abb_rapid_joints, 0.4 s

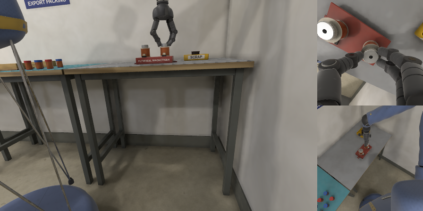R joints 126 25 -141 109 -48 20 -161, 752 -188 908, 0 0 -100, 84 -54 0, 31, tips 0 -27 177, 15 26 178, -15 26 178. Torso joints 630. Base. Camera 12 -720 845, 74 60 -31, 61 -79 -5
MoveAbsJ [125.9,25.3,-141.5,108.5,-48.3,20.1,-161.5], vmax, fine, tool0;
g_MoveTo 31.1;
Set_thumb [0.0,-27.3,177.3];
Set_index [15.2,26.3,177.9];
Set_middle [-15.2,26.4,178.2];
Set_torso [629.6];
Set_base [0.0,0.0,0.0];

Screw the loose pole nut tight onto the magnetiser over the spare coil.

MoveAbsJ [121.8,29.0,-134.1,108.0,-56.0,17.5,-126.0], vmax, fine, tool0;
g_MoveTo 11.9;
Set_thumb [0.0,-5.2,168.5];
Set_index [15.2,11.4,173.2];
Set_middle [-15.2,10.6,173.3];
Set_base [0.0,-0.1,0.0];
